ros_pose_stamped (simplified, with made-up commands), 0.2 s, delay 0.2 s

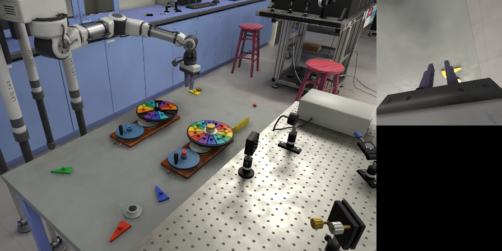R 592 491 71, 0 -1 -100, -92 40 0, 26. Base. Camera 1212 -791 693, -37 77 -52, 89 45 2
pose: {position: {x: 0.5917, y: 0.4912, z: 0.0709}, orientation: {x: 0.549, y: -0.836, z: 0.003, w: 0.003}}
gripper: {position: 0.0261}
base: {forward: 0.0000, left: 0.0000, turn_left: 0.000}

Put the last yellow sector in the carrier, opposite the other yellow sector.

pose: {position: {x: 0.5957, y: 0.5563, z: 0.0461}, orientation: {x: 0.636, y: -0.771, z: 0.001, w: -0.001}}
base: {forward: 0.0000, left: 0.0001, turn_left: 0.000}
